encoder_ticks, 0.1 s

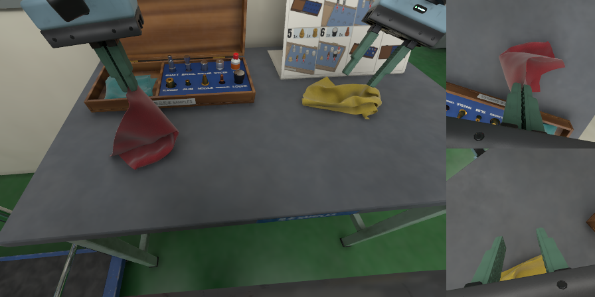R joints 145 49 -98 76 -52 102 -121, 548 -298 148, -24 38 -89, 49 84 23, 43. L joints 153 33 -96 96 -65 93 -110, 515 133 172, 0 -7 -100, -11 99 -7, 2. Torso joints 262. Base. Head -4 53. Camera 231 -5 354, 60 -4 -80, -7 -100 0
3703,2610,936,2910,1455,3206,670,43,3788,2419,961,3136,1311,3110,792,2,262,0,0,2048,2003,2652

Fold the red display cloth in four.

3695,2620,934,2912,1508,3185,730,43,3807,2416,967,3128,1330,3109,889,2,261,0,0,2048,2003,2652
